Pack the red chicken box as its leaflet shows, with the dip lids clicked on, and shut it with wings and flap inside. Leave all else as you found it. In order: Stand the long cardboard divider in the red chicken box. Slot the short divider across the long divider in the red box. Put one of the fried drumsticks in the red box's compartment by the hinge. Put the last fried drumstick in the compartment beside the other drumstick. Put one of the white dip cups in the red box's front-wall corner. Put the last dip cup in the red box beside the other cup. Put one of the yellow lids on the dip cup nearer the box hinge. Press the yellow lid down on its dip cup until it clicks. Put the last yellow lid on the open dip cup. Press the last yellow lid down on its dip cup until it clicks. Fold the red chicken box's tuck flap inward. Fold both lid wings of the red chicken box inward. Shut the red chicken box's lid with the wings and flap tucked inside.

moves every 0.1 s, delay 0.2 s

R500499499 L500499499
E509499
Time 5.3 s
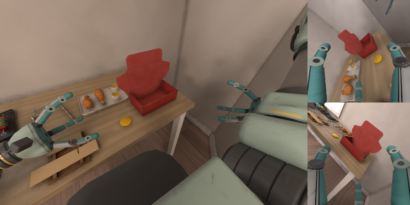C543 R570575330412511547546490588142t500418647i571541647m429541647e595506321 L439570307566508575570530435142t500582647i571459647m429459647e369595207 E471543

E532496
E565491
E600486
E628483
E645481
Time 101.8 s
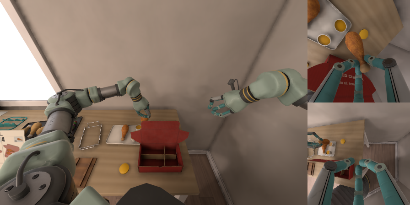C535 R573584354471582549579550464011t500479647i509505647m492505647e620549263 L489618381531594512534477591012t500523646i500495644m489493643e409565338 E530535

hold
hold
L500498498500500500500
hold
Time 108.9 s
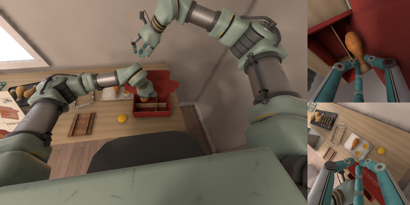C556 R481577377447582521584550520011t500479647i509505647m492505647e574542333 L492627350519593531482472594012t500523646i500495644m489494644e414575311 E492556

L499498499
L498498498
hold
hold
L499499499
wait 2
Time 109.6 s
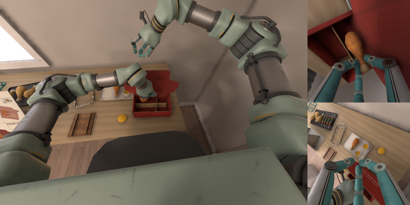C556 R481577377447582521584550520011t500479647i509505647m492505647e574542333 L492627350519593531482472594012t500523646i500495644m489494644e413575311 E492556

L495502497502500500500
L490505495504500501500
L483509493506500501500
L481512492507500500500
L484516494506500500500e484511489
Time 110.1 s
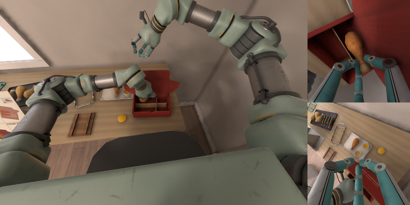C556 R481577377447582521584550520011t500479647i509505647m492505647e574542333 L490629349519592534482470594012t500523646i500495644m489494644e412576310 E492556

L490518495
L496517498
L501515499
L505513500
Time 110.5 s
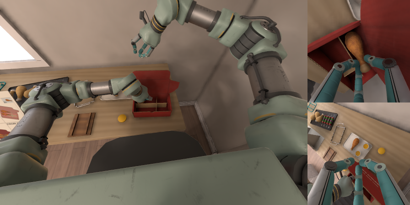C556 R481577377447582521584550520011t500479647i509505647m492505647e574542333 L485634348519590539482464592012t500523646i500495644m489494644e407579307 E492556

L510509502
L512508502m510506494
L513509503e514501506
L512509503e514500506
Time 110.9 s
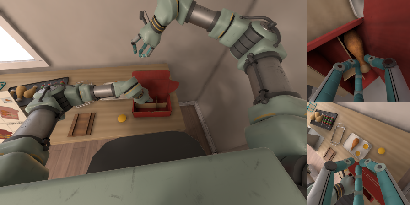C556 R481577377447582521584550520011t500479647i509505647m492505647e574542333 L487638349519590539482464591012t500523646i500495644m489493644e408582306 E492556

L511509504e513498506
L508510503e510502503
L504510503i490510492e507504501
L500509502
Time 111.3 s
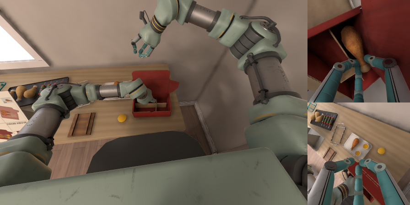C556 R481577377447582521584550520011t500479647i509505647m492505647e574542333 L491641350518590539482464591011t500523646i500495644m489493644e412582308 E492556

L498508502
hold
hold
hold
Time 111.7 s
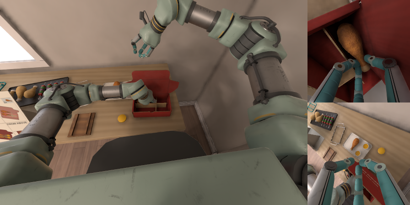C556 R481577377447582521584550520011t500479647i509505647m492505647e574542333 L492644352518590539482464591011t500523646i500495644m489493644e414583308 E492556

L498500499t500505500i504498503m497498503
Lt500507499i505497503
Li506496503m497498502
Lt500505500i507495504
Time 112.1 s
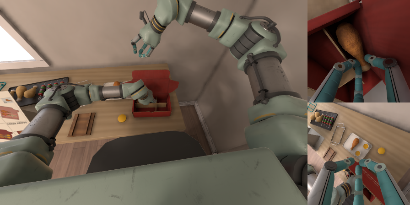C556 R481577377447582521584550520011t500479647i509505647m492505647e574543333 L492644352518590539482464591014t500526646i500496645m487493645e414583308 E492556

Lt500502500i508495504
Lt500498500i508495504
Lt500494500i508495504
L498501499t500495501
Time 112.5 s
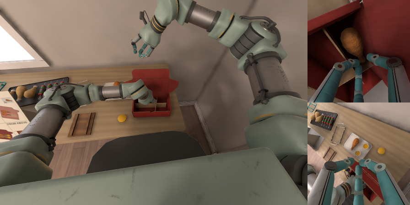C556 R481577377447582521584550520011t500479647i509505647m492505647e574543333 L492644352518590539482464591019t500531646i501495645m485491646e414583308 E492556

Lt500496501i508496504
Lt500500501i509496504
Lt500502500i509497504
hold
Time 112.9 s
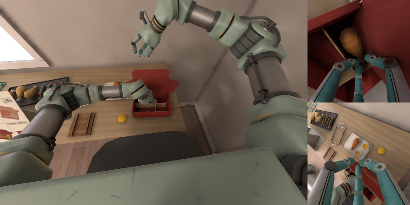C556 R481577377447582521584550520011t500479647i509505647m492505647e574543333 L492644352518590539482464591016t500525646i502494646m485491646e414583308 E492556

Li508497503
hold
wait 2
Lt500500499
Li505497502
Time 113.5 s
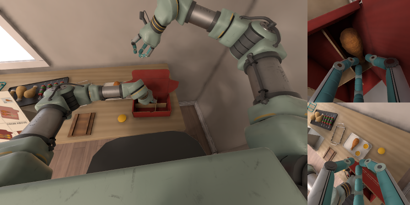C556 R481577377447582521584550520011t500479647i509505647m492505647e574542333 L491644352518590539482464591018t500527646i505496647m485491646e414583308 E492556

L499498499t500501500i502499501
L499493499i501499500m499500500
L499482499t500503501i502498500m498499500
L499468499t500504501i503498500m496498500
L499452498t500505500i504497500m496497500
L497441496500502501500t500513500i517491500m488493500
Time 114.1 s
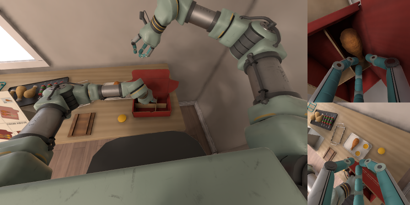C556 R481577377447582521584550520011t500479647i509505647m492505647e574542333 L491642352518590539482464592021t500528646i507495647m484491646e414582308 E492556

L490436491501508504500t500515500i524487499m486492500
L480436485501514508500t500508500
L465444479501522512500t500500501
L451454476500527515500t500495500i505498500
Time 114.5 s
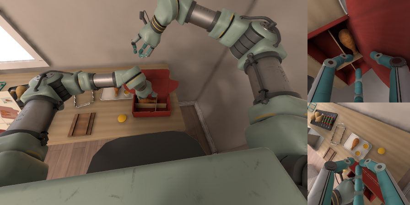C556 R481577377447582521584550520011t500479647i509505647m492505647e574542333 L490624350518590539486463592053t500542646i524485647m472484646e411571311 E492556

L438469477500531517500t500495500
L430481480500533518500
L426495487499534517500t500498500
L424505494499535517500
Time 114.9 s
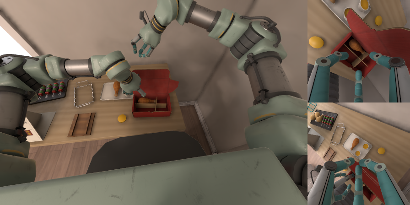C556 R481577377447582521584550520011t500479647i509505647m492505647e574542333 L474610343514593535520463591059t500538647i532481646m468482646e400554308 E492556

L426516504498535516500
L428522513498536516500
L434528523497536515500
L441531533497536515500
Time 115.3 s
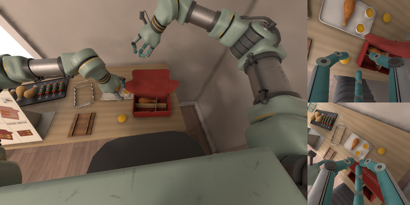C556 R481577377447582521584550520011t500479647i509505647m492505647e574542333 L450612342509595529559471576058t500537647i532481646m468482646e384548296 E492556

L453533544497536514500
L464532554497536514500
L479530559497535513500
L491528559497532512500
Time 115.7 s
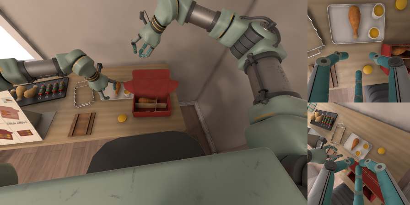C556 R481577377447582521584550520011t500479647i509505647m492505647e574542333 L431623353504597522587485547058t500537647i532481647m468482646e379548291 E492556

L500529549497525509500
L504529536498518507500
L504525520500511504500
L503520508
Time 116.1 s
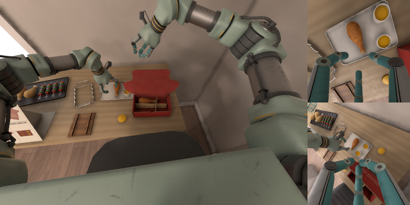C556 R481577377447582521584550520011t500479647i509505647m492505647e574542333 L427633370499598517599498516058t500537647i532481647m468482646e390551301 E492556

L501511501
hold
hold
L501499499
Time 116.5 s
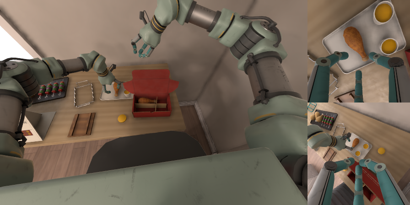C556 R481577377447582521584550520011t500479647i509505647m492505647e574542333 L427639374498598517600500509058t500537647i532481647m468482646e396556305 E492556

L501499499
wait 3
L501498498
hold
hold
L501504498
L501512498
L502523498
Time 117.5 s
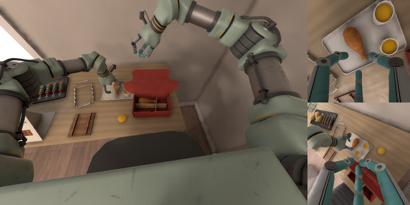C556 R481577377447582521584550520011t500479647i509505647m492505647e574542333 L428640374498598518600500509058t500537647i532481647m468482646e396557305 E492556

L502530498500499500500
L501529498
L501525498
L500516499
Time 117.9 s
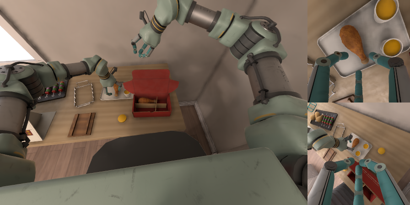C556 R481577377447582521584550520011t500479647i509505647m492505647e574542333 L428646374498598518600500509058t500537647i532481647m468482646e398561306 E492556

L501510499
L500504499
hold
hold
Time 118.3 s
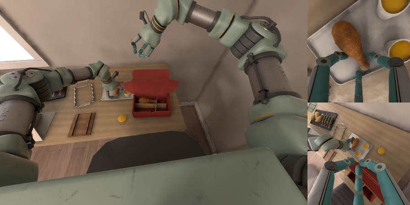C556 R481577377447582521584550520011t500479647i509505647m492505647e574542333 L428653374498598517599500510058t500537647i532481647m468482646e399565306 E492556

hold
Lt500496500i497502500m503502500
Lt500495500i496502500m504502500
Lt500495500i496502500
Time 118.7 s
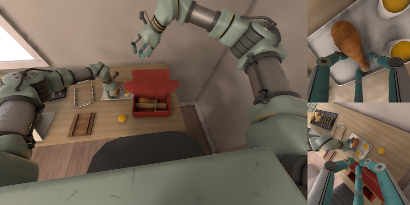C556 R481577377447582521584550520011t500479647i509505647m492505647e574542333 L428653374498598518600500510058t500537647i532481647m469482646e399566306 E492556

Lt500495500i496502500m504502500
Lt500495500i496502500m503502500
Lt500495500i496502500m503502500
Lt500495500i496503500m503502500
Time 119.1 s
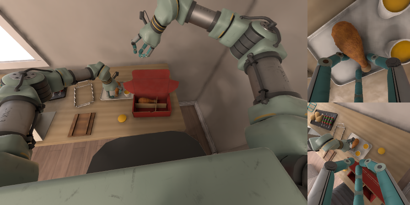C556 R481577377447582521584550520011t500479647i509505647m492505647e574542333 L428653374498598518600500510047t500531647i528484646m473484646e399566306 E492556

Lt500495500i496503500m503502500
Lt500501500i496503500m503502501
Lt500501500i495503500m503502501
Li495503500m504502500
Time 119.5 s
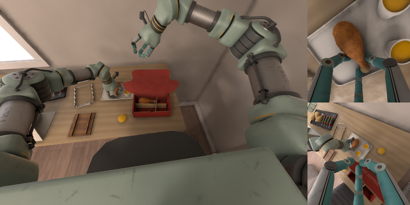C556 R481577377447582521584550520011t500479647i509505647m492505647e574542333 L428653374498598518600500510038t500525647i524485647m476486646e399566306 E492556

Li495503500m505503500
Li495504500m505503500
Li495504499m505503499
Li494504499m505503499
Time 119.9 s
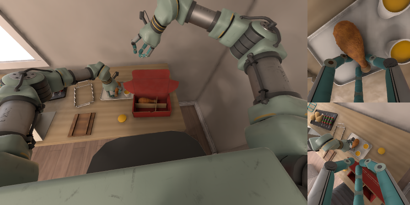C556 R481577377447582521584550520011t500479647i509505647m492505647e574542333 L428653374498598518600500510033t500527647i520488647m480488647e399566306 E492556

Li494504499m505503499
Li495504499m504503500
Li495505499m504502500
Li495505499m504502500
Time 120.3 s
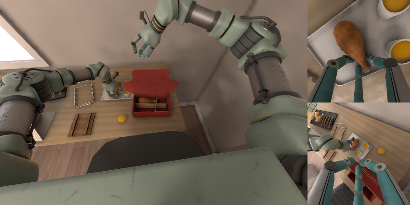C556 R481577377447582521584550520011t500479647i509505647m492505647e574542333 L428653374498598518600500510025t500528647i515490647m486491646e399566306 E492556

Li495505499m504502500
Li494505499m504503500
Li494505499m504503500
Li494505499m504503500
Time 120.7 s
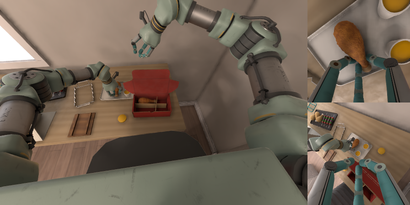C556 R481577377447582521584550520011t500479647i509505647m492505647e574542333 L428653374498598518600500510020t500528647i511492648m490494647e399566306 E492556

Lt500497499i497503498m501501499
Lt500492497i492506494m507504495
Lt500486495i487510490m512507491
Lt500484494i484512488m516509489
